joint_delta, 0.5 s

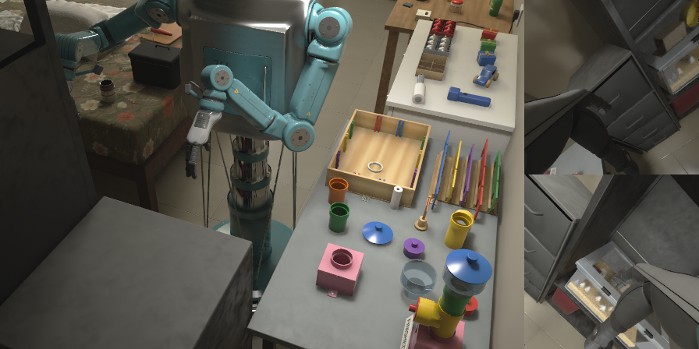R joints -21 53 31 130 54 -75 16, 360 -423 273, 0 0 -100, 100 0 0, 96, tips 15 -12 123, 21 106 124, 4 106 125. L joints 23 -6 -56 122 -20 -115 46, 346 -25 254, 0 0 -100, -100 0 0, 96, tips 15 12 123, 21 -106 124, 4 -106 125. Torso joints 393. Base. Camera 1320 453 1112, -73 -23 -64, -31 95 2

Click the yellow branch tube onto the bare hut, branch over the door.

R500500498499499501501500 L563534520477581508528486t500488501i500510501m500513500 B500500500
